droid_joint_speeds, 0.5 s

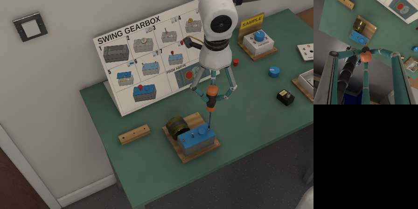R joints 101 26 -96 96 -81 89 -20, 471 -6 249, -1 -2 -100, -1 -100 2, 25, tips 0 -21 198, 19 11 199, -11 7 197. Torso joints 450. Base. Camera -60 374 1055, 57 -22 -79, -44 -89 -7

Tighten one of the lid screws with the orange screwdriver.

[-0.06, 0.02, 0.08, 0.00, -0.07, 0.04, -2.22, 0.94, 0.000, 0.000, 0.000, 0.000, 0.000, 0.000, 0.000, 0.000, 0.000, 0.000, 0.000, 0.000, 0.000]
